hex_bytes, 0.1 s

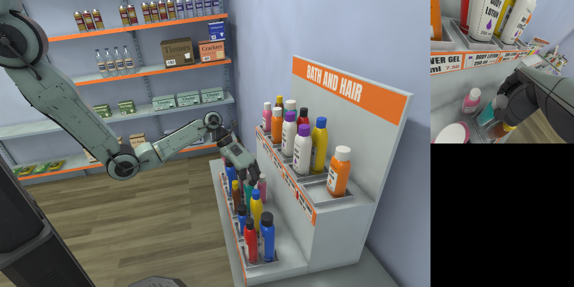R 62 577 701, 11 99 7, 61 -1 -79, 30, tips 19 31 148, 30 80 150, 8 81 150, -13 52 67. Base. Camera 748, -6 50 86, 99 12 0

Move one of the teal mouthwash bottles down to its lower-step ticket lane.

8057F97F7800800800DA380073383380D85A81980085A826800800800800800800
